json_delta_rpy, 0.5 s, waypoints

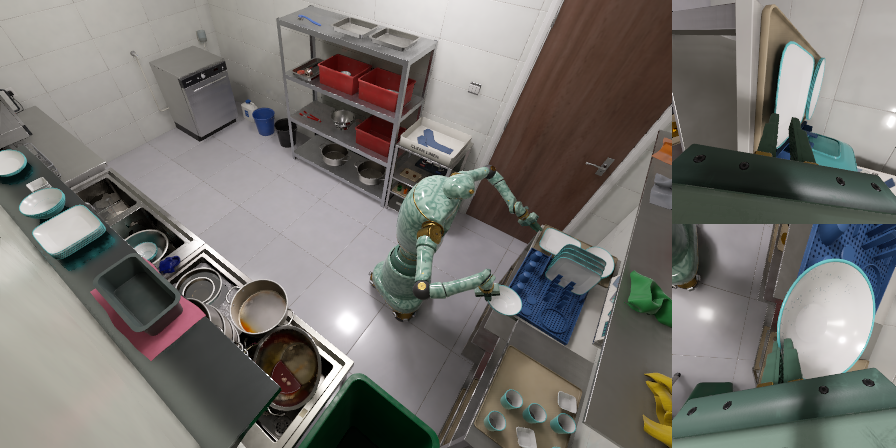R 478 -350 986, 35 19 -92, 85 34 40, 2. L 670 398 869, 89 -7 -46, 44 -16 88, 16. Base. Camera 187 -1421 2499, -32 56 -76, 87 50 1

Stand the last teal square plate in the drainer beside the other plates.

{"right": {"position": {"x": 0.3, "y": -0.2, "z": 0.5}, "rotation": {"roll": 0.1, "pitch": -0.2, "yaw": 0.0}, "grip": 0.00}, "left": {"position": {"x": -3.5, "y": 22.1, "z": -14.8}, "rotation": {"roll": -6.7, "pitch": 1.4, "yaw": -0.1}}}
